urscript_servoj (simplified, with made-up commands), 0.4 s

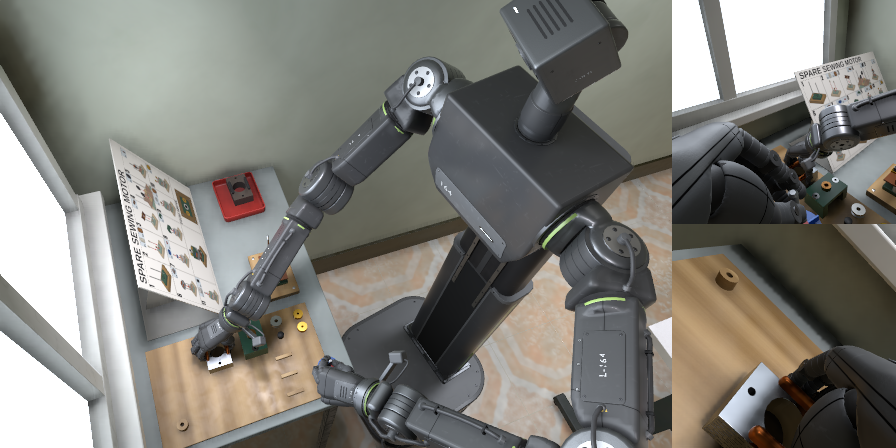R joints 36 12 -53 45 6 -39 55, 605 -154 28, 0 1 -100, 99 -14 0, 51, tips 12 8 104, 18 71 105, 3 71 105, -10 71 102, -22 72 93. L joints 94 48 -132 111 79 3 45, 444 66 269, -25 -58 -78, -86 51 -10, 1, tips 13 -31 105, 21 -45 106, 5 -45 106, -9 -36 47, -18 -35 43. Torso joints 917. Base. Camera 661 303 1220, -34 -44 -83, -85 52 8
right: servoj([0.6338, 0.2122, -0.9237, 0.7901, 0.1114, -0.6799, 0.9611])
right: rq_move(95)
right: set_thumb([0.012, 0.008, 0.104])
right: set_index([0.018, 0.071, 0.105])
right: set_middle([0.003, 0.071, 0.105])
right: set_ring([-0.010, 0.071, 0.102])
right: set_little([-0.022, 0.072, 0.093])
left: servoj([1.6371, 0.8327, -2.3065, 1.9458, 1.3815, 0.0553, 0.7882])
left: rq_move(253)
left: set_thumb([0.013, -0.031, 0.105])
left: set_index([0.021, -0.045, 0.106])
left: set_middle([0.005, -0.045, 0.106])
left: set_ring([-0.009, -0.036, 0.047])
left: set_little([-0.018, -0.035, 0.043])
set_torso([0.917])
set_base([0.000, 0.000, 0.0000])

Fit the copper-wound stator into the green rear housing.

right: servoj([0.6264, 0.2229, -0.9257, 0.8178, 0.1088, -0.6939, 0.9673])
right: rq_move(145)
right: set_thumb([0.015, 0.049, 0.091])
right: set_index([0.017, 0.047, 0.100])
right: set_middle([0.003, 0.057, 0.102])
right: set_ring([-0.010, 0.066, 0.102])
right: set_little([-0.024, 0.074, 0.092])
left: servoj([1.6358, 0.8447, -2.2938, 1.9557, 1.3500, 0.0424, 0.8153])
left: rq_move(255)
left: set_thumb([0.016, -0.043, 0.101])
left: set_index([0.019, -0.039, 0.104])
left: set_middle([0.005, -0.039, 0.103])
left: set_ring([-0.009, -0.035, 0.047])
left: set_little([-0.018, -0.034, 0.044])
set_torso([0.932])
set_base([0.000, 0.000, -0.0003])
